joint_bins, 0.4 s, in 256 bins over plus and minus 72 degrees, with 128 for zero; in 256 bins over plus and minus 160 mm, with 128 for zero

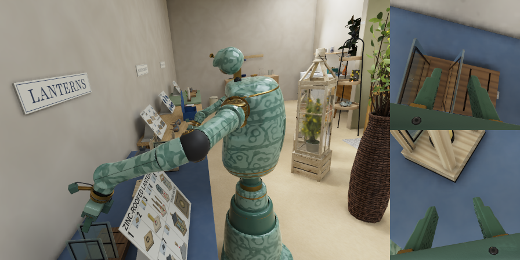R joints 45 74 -67 108 -98 39 -45, 446 -292 108, 38 53 -76, 82 -57 1, 52. L joints 98 79 -111 75 -105 48 1, 520 623 192, 51 13 -85, 26 -97 1, 40. Torso joints 376. Base. Camera -32 1075 689, 28 -90 -33, -96 -26 -10

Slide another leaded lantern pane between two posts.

128 128 128 128 128 128 128 121 126 127 128 127 129 125 129 92 128 128 128 128
